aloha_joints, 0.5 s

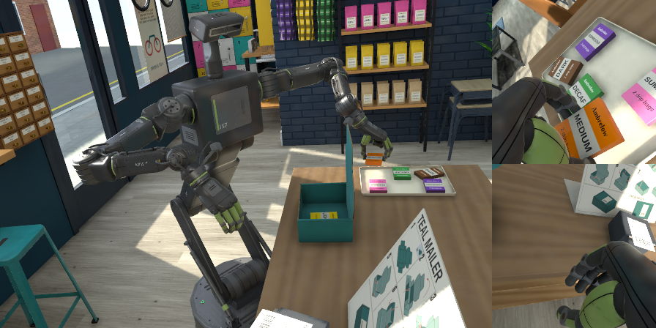R joints 45 75 -44 119 70 -61 39, 455 -290 957, -3 21 -98, 99 10 -1, 26, tips 15 27 125, 21 67 126, 4 67 126, -12 67 121, -27 70 109. L joints 100 82 -118 123 42 -68 86, 424 399 896, 0 1 -100, -86 -51 -1, 53, tips 15 -9 124, 24 -77 125, 7 -77 125, -10 -41 57, -22 -42 51. Torso joints 414. Base. Camera 1247 -779 1523, -75 53 -40, 61 78 -12
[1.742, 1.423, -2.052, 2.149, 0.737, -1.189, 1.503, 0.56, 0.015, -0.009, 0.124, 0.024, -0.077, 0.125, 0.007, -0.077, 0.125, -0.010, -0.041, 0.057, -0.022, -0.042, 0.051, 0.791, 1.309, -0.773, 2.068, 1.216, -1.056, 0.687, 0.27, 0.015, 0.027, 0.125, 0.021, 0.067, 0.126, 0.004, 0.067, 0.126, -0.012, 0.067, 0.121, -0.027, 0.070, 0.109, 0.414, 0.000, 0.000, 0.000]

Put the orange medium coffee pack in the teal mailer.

[1.733, 1.481, -2.035, 2.251, 0.755, -1.038, 1.238, 0.40, 0.015, -0.019, 0.124, 0.023, -0.072, 0.125, 0.007, -0.073, 0.124, -0.010, -0.043, 0.056, -0.021, -0.041, 0.051, 0.791, 1.309, -0.773, 2.068, 1.216, -1.056, 0.687, 0.26, 0.015, 0.027, 0.125, 0.021, 0.067, 0.126, 0.004, 0.067, 0.126, -0.012, 0.068, 0.121, -0.027, 0.070, 0.109, 0.414, 0.000, 0.000, 0.000]
